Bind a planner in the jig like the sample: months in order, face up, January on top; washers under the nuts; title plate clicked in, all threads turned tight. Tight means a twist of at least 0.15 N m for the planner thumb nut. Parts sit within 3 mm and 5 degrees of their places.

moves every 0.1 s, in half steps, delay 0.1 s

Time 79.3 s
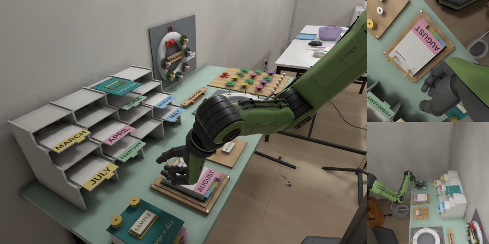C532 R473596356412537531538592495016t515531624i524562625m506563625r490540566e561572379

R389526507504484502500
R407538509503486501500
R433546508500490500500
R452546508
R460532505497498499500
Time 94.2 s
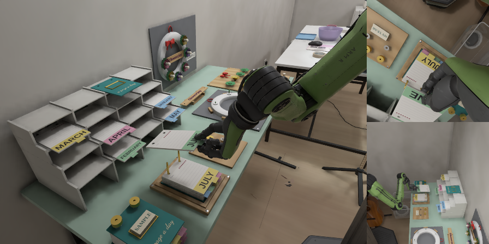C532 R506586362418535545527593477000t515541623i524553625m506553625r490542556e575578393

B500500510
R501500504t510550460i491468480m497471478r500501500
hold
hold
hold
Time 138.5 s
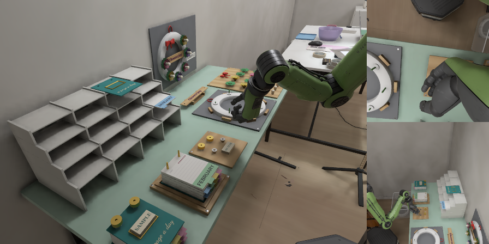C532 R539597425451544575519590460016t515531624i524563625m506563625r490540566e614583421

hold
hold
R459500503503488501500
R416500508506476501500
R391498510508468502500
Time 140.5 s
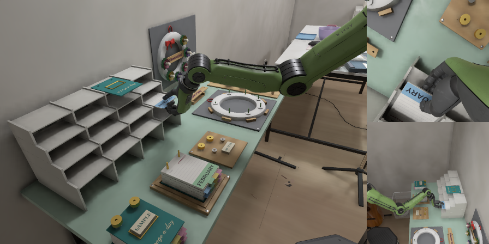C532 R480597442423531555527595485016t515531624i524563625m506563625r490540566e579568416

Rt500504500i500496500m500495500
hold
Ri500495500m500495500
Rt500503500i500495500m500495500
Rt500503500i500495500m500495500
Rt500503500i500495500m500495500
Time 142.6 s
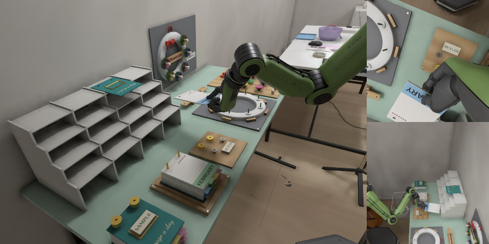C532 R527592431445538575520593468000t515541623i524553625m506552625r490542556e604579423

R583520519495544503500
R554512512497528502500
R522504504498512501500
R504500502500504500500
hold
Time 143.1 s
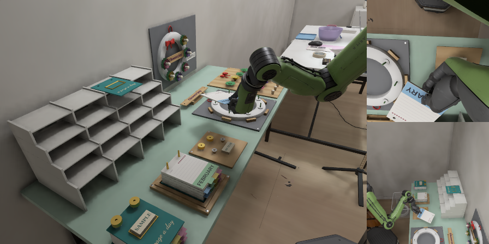C532 R537594433458538582512592463000t515541623i524553625m506552625r490542556e611580426

hold
B500500503
B500500513
R499500498 B500500529
B500500543
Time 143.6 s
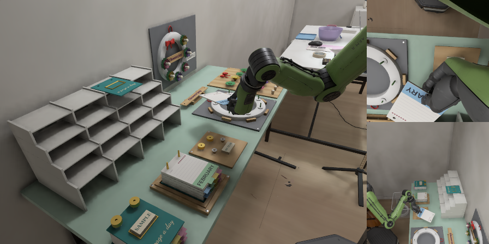C532 R532594427454539580514592464000t515541623i524553625m506552625r490542556e608580424

R498500497 B500500554
B500500563
B500500570
B500500572
B500500571
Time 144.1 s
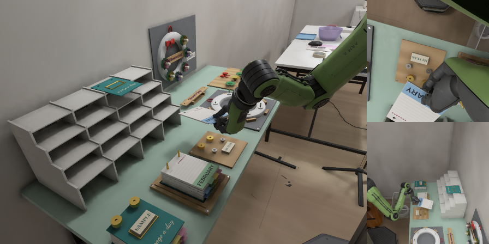C532 R518594397437539567522592468000t515541623i524553625m506552625r490542556e591580411

B500500566
B500500559
B500500550
B500500538
B500500524
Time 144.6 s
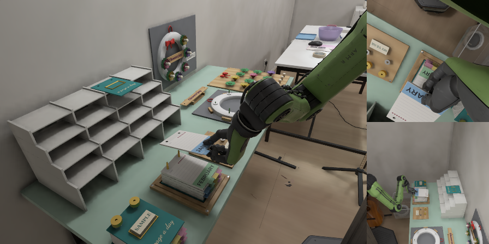C532 R511594366424539552529592474000t515541623i524553625m506552625r490542556e580580396

hold
R501500502t509550461r500501499
hold
hold
hold
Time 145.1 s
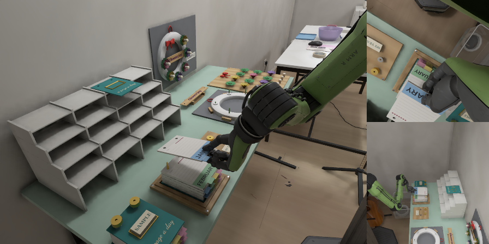C532 R511594365423538551529592474000t515541623i524553625m506552625r490543555e579580395

hold
R502522496502500492500
R503544493505500482500
R501540494506500484500
R501530497504498488500
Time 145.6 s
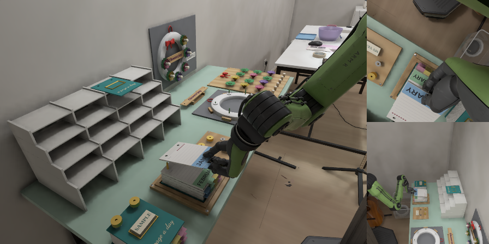C532 R511601365427544553537590476000t515541623i524553625m506552625r490543555e580581392

R500528500503498491500
R500530500501500494500
R501520497501500497500
hold
R502500499
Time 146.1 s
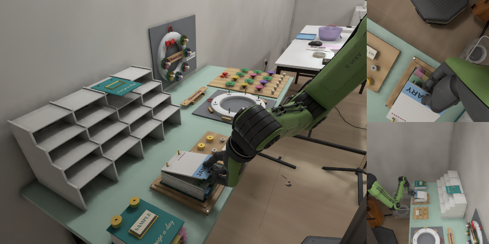C532 R511607365429547553542588478000t515541623i524553625m506552625r490543555e581582390

R502500499500500500500
hold
hold
R502498499
R503498498
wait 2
Rt503529485i496484492m498485491
Rt500501500i500499500m500499500
Rt500499500i500502500m500501500
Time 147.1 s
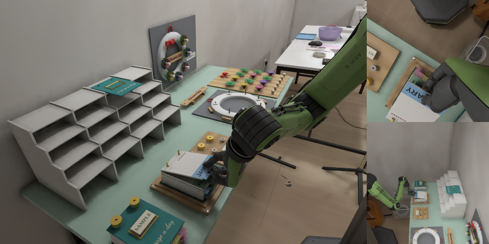C532 R511607364429547553542588478000t516539623i525553625m507552625r490543555e581582390

Rt500498500i500503500m499503500
Rt500498499i500504499m500504499
Rt500494500i500507500m500508500r500499503
Ri499506500r500499505
Rr500499506
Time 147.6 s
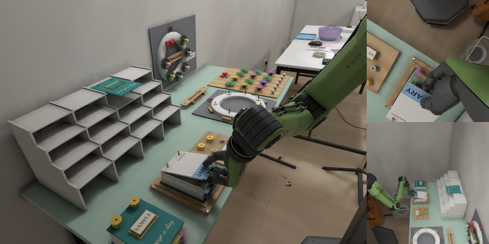C532 R512607364429547553542588478010t515534623i525560625m507559625r490542557e581582390

Rt500499501r500499505
Rr500499505
R508502494499500498500r500499504
R522506486497498495500m499501500r500499503
R531510482494498494500
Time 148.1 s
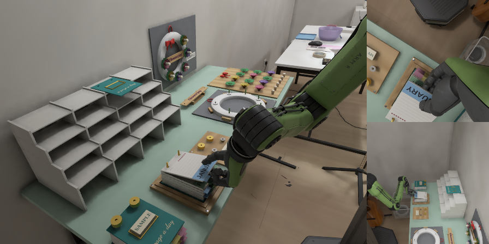C532 R513607363430548552543587477015t515532624i524562625m507561625r490541565e582583389

R534510482494498494500
R532500483494496499500
R524482486493492504500
R516464494495486511500
R504448502497484517500m501500500
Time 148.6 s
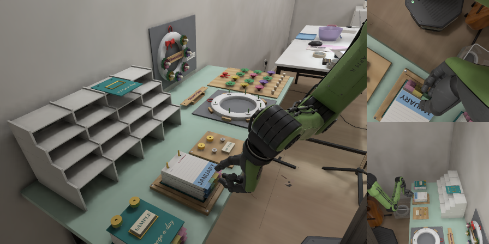C532 R521605359425550544544586475015t515532624i524562625m506562625r490540566e588584390

R473440506502486518500
R428438507508490516500
R395442505512496511500
R381448502512498507500
R379450499511500505500
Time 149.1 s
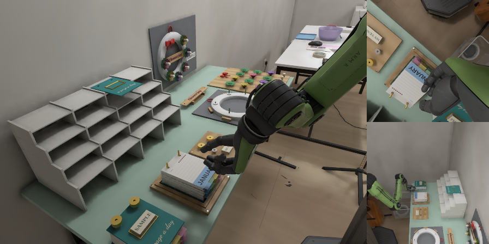C532 R500589360417537541534593485015t515532624i524562625m507562625r490540566e572578389

R380448501507500503500
R382448499506500501500
R380448501
R393452502501498497500
R415460502499496498500
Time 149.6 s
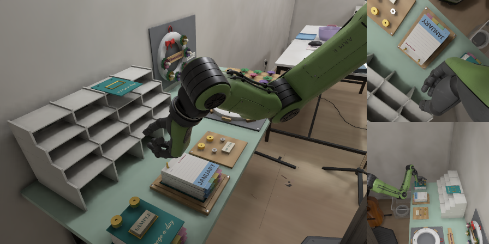C532 R471576360417535542534593488015t515532624i524562625m507562625r490540566e551563377

R445472501
R477488498
R496498498
hold
hold
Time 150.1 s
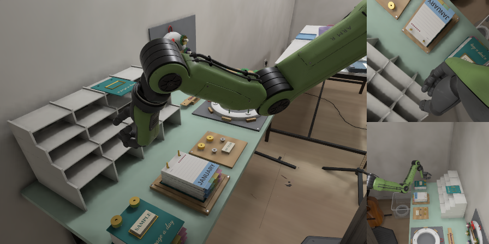C532 R461571360416536541534593488015t515532624i524562625m507562625r490540566e547558374

B500500496
R500500500 B500500482
R501500502 B500500463
R501500504 B500500448
R501500504 B500500442
B500500443
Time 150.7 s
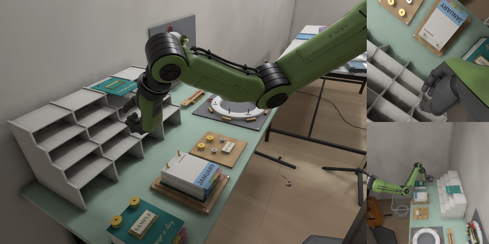C532 R464571384422536551533593484015t515532624i524562625m507562625r490540566e551559389

B500500451
B500500465
B500500483
R499500496
hold
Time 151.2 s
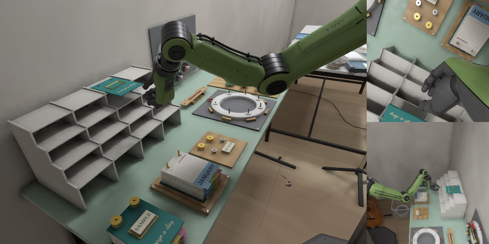C532 R470571409429536560530593480015t515532624i524562625m507562625r490540566e556559400

hold
R501498502
hold
hold
hold
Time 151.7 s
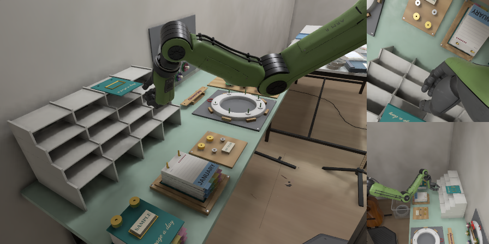C532 R470571408429536560530593480015t515532624i524562625m507562625r490540566e556559400

R471512524
R443522548
R435516553499500498500
R440506547
R452500537498498501500
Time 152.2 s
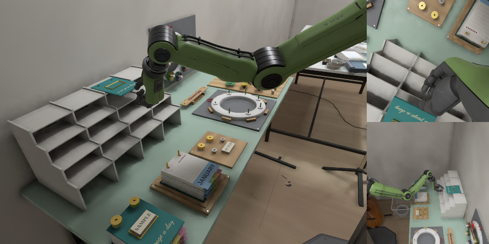C532 R458574418429537561531593480015t515532624i524562625m507562625r490540566e550550399

R465498526498498501500
R481498515
hold
hold
R501500497500500500500
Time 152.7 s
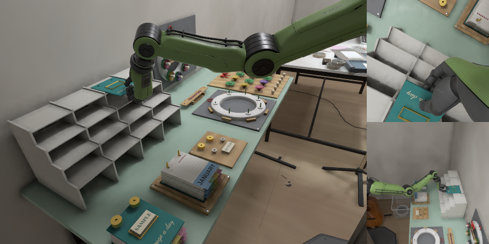C532 R452574423429537559531593479015t515532624i524562625m507562625r490540566e547545399

Rt500504500i500496500m500495500
Rt500505500
Ri500495500m500495500
Rt499505500i500495500m500494500
Rt499504500i500495500m500495500
Rt500505500i500495500m500494500
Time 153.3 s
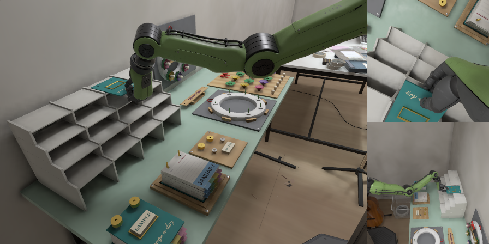C532 R452574423429537559531593479003t515537625i524556626m507555626r490540566e547545399

Rt500502499i499499500m499498499
Rt503525489i497489495m498488493r500500499
Rt507545471i494478488m497478485r500500497
Rt511554455i493471482m497471478
R502496499t511552457r500500497
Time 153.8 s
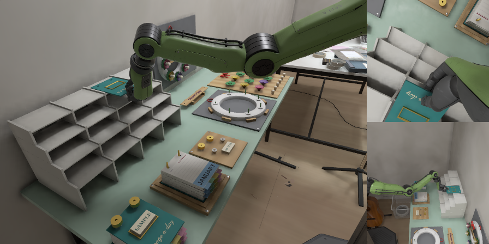C532 R452574423429537559531593479000t515541623i524554625m506553625r490540563e547545399

R508478494503500501500i492470482m497471478r500500497
R518460488t510550458i492470481m497470478
R543466474506500501500r500501497
R572482459507500500500
R588488448506500501500r500501497
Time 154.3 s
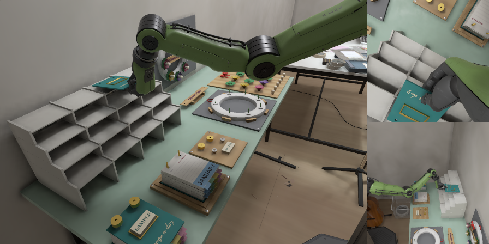C532 R459568418428535560530594482000t516542623i524554625m506553625r490541560e552552401

R591486449504500502500
R578482458
R557480469r500501498
R531488484
hold
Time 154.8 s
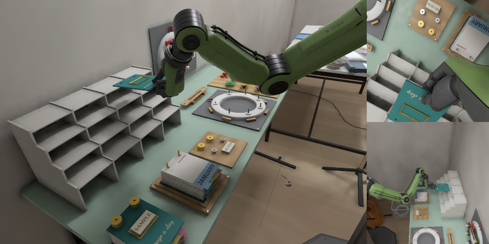C532 R479563407428533561529594484000t516542623i524554625m506553625r490542556e559561403

hold
R498498501
B500500501
B500500510
B500500525
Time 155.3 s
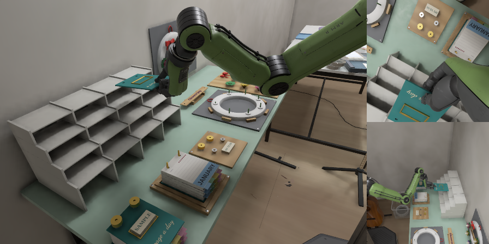C532 R479563406427533560530594484000t516542623i524554625m506553625r490542556e559561402

R499500496t509551459r500501500 B500500542
B500500556
R499500496501500502500 B500500564
R501498497 B500500565
R502498499500500500500 B500500562
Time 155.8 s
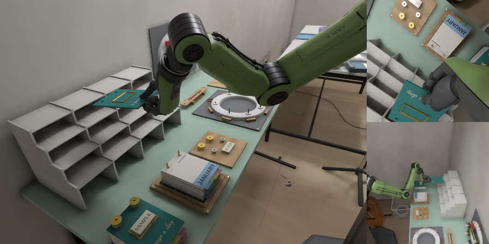C532 R471563372417533546532594489000t515541623i524554625m506553625r490543556e550561381

B500500553
R501500502 B500500540
B500500523
hold
R501500504
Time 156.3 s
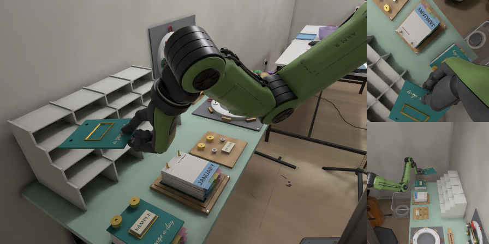C532 R470563343411533532533594495000t515541623i524554625m506553625r490543556e547561368

hold
hold
hold
R524526511498508501500
R549556523497514502500
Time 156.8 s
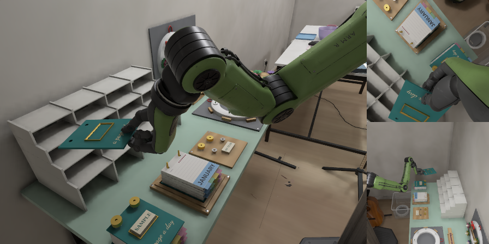C532 R470564345412533533533594494000t515541623i524554625m506553625r490543556e548562369

R567572532498518504500
R577574535495520503500
R582574537495522503500
R586570539495522503500
R587564540495520503500
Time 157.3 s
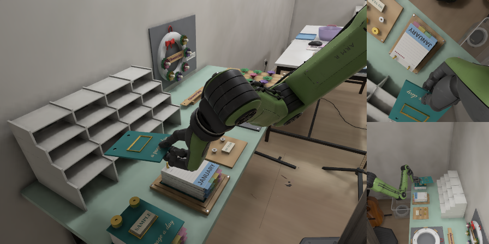C532 R491584354418532548528595485000t515541623i524554625m506553625r490543556e563573385

R587558540494520502500t508551459
R575544534494516502500
R557530524496512501500
R531516513
hold
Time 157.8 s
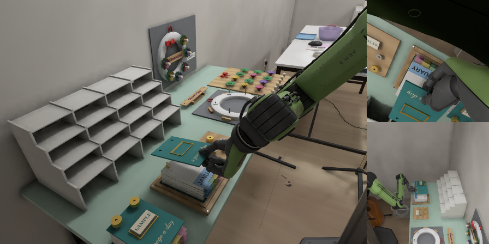C532 R511596364425533558523594476000t515541623i524553625m506553625r490543556e575577397

R500500500500502500500
hold
hold
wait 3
R498500501
hold
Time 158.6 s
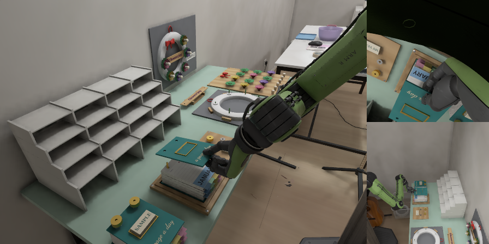C532 R511596364426533558523594476000t515541623i524553625m506553625r490543556e575577397

hold
hold
R503518498503500493500
R505536497504502485500t508550460i492470481m497471478
R503534498506502487500
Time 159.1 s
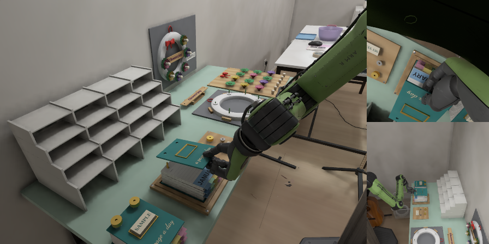C532 R512601364429537560529593478000t515541623i524553625m506553625r490543556e576578395

R502524499503500491500
R500520500503498493500
R500518500
R500512500501500497500
hold
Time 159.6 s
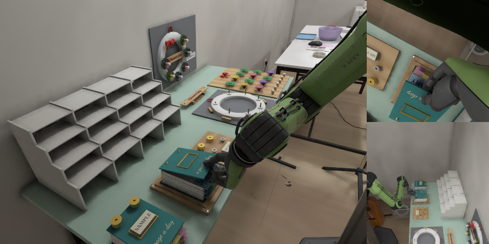C532 R511606364430539560534592480000t515541623i524553625m506553625r490543556e577579393

hold
hold
Rt502530485i496484492m498484491
Rt500501500i500499500m500499500
Rt500499500i500502500m500501500
Rt500498499i500503500m499503500
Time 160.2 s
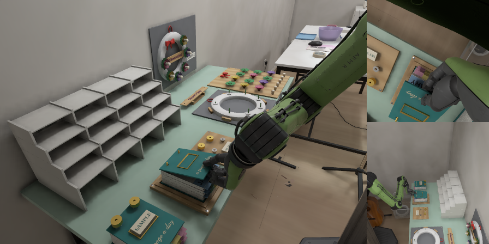C532 R511606364430539560534592480002t515538624i524555625m507554626r490543556e577579392

Rt500498499i500504500m500504500
Rt500492499i500508500m500508500r500499502
Rt500493500i500508500r500499505
Rt500495501r500499505
Ri500502500r500499505
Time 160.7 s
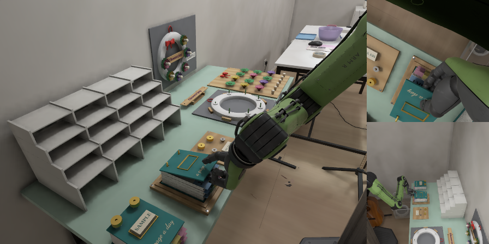C532 R512606364430539560534592480016t515531623i524564625m507561625r490542560e577579392

Ri500498500m499502500r500499505
R507502496497500499500r500499504
R520504487496498498500m499502500r500499503
R531506482495496496500m500501500r500499502
R539508479492496496500m501500500
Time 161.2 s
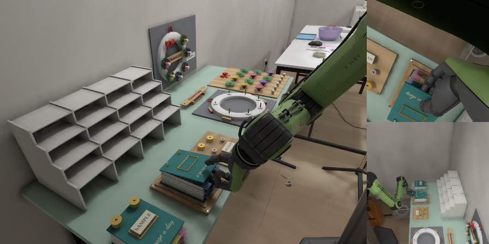C532 R515607362430542558536591478017t515531624i524562625m506563625r490540565e579580392

R535494481493490500500
R527464489494482509500m500499500
R512444499496480515500
R494442509499484517500
R485456510502490513500
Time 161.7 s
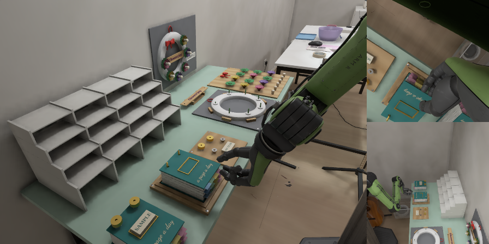C532 R520597359419538545531593478016t515531624i524562625m506563625r490540566e582579398

R489480505502496506500
R497496502
hold
hold
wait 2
Rt499496501i499507502m500496498
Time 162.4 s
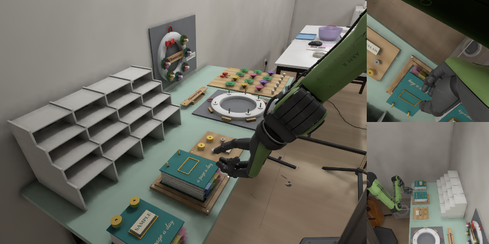C532 R519595360418535544529594480016t515531624i524562625m506563625r490540566e581578399

Rt499483502i497521503m499485485
Rt500468501i495534501m499482468
Rt500463498i492535497m500486457
Rt501471497i494524496m501496469
Rm501499484
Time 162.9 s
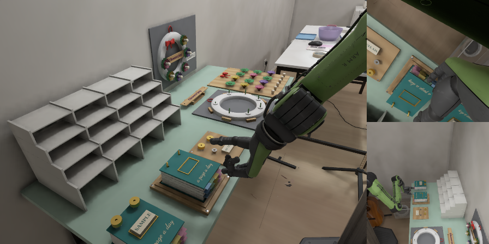C532 R519595360418535544529594480064t515494624i517602625m506543582r490540566e581578399

Rm501499494
Ri499502499m500500495
hold
hold
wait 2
R500498500
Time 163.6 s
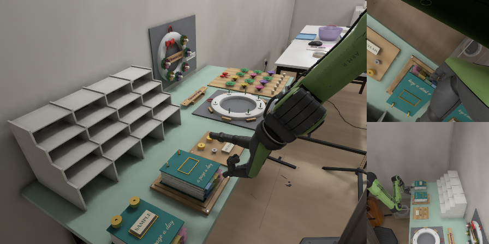C532 R519595360418535544529594480070t515488623i515602625m506544575r490540566e581578399

R500490500e501490502
R500476500e501476502
R500462500e500462500
R500450500e497456499
R500442500e494454499
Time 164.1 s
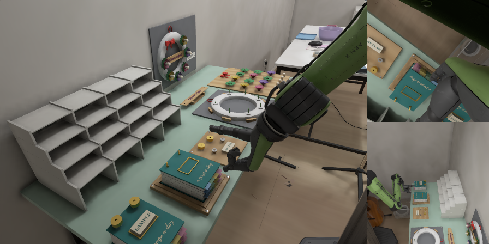C532 R519586360417535544529594480070t515488623i515602625m506544575r490540566e580571399

R500446500e496454501
R501454502e498456501
R501458502e501456502
R498462501e502456503
R498474501e505462504
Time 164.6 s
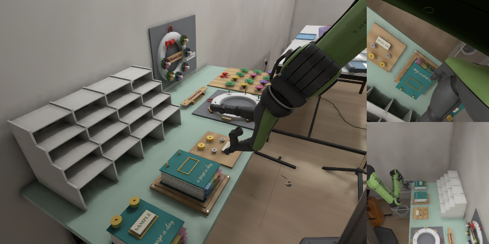C532 R519573360417535544529594480070t515488623i515602625m506544575r490540566e580558399

R500488500
hold
hold
R500498500
hold
hold
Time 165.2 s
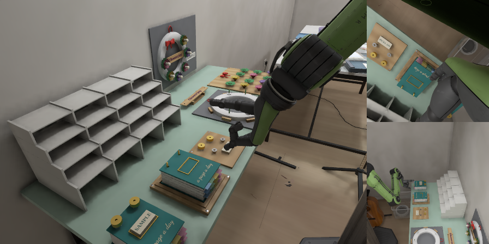C532 R519572360418535544529594480070t515488623i515602625m506544575r490540566e581556399

B500500494
B500500479
B500500463
B500500456
B500500461
